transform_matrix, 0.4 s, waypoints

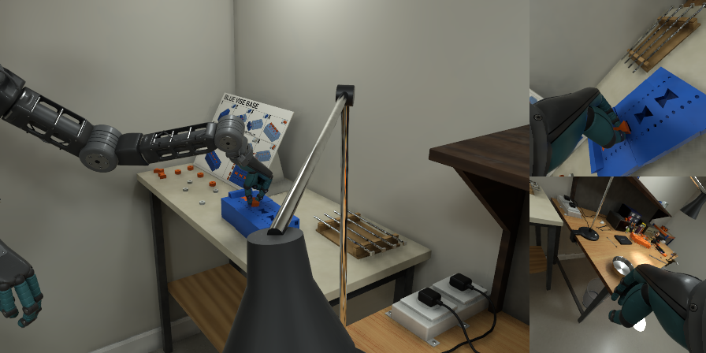R 487 -88 126, 1 3 -100, 100 -6 1, 18, tips 15 30 124, 23 63 126, 6 63 126, -10 41 66. L 593 591 76, -22 2 -97, -58 -81 12, 0, tips 15 -36 124, 16 -56 125, 7 -45 63, -10 -42 56. Base. Camera 1098 -532 595, -36 87 -34, 92 39 0
right matrix: 0.055 0.998 0.008 0.487 0.998 -0.055 0.033 -0.088 0.033 0.006 -0.999 0.126; gripper: 0.018; thumb: 0.015 0.030 0.124; index: 0.023 0.063 0.126; middle: 0.006 0.063 0.126; ring: -0.010 0.041 0.066
left matrix: 0.784 -0.579 -0.222 0.593 -0.591 -0.807 0.018 0.591 -0.190 0.117 -0.975 0.076; gripper: 0.000; thumb: 0.015 -0.036 0.124; index: 0.016 -0.056 0.125; middle: 0.007 -0.045 0.063; ring: -0.010 -0.042 0.056
base: 0.000 0.000 0.000

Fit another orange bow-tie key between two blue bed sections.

right matrix: 0.055 0.998 0.008 0.487 0.998 -0.055 0.033 -0.089 0.033 0.006 -0.999 0.126; gripper: 0.017; thumb: 0.015 0.031 0.125; ring: -0.010 0.040 0.066
left matrix: 0.785 -0.578 -0.225 0.596 -0.588 -0.808 0.024 0.593 -0.195 0.113 -0.974 0.075; thumb: 0.018 -0.058 0.115; index: 0.020 -0.034 0.116; middle: 0.007 -0.045 0.062
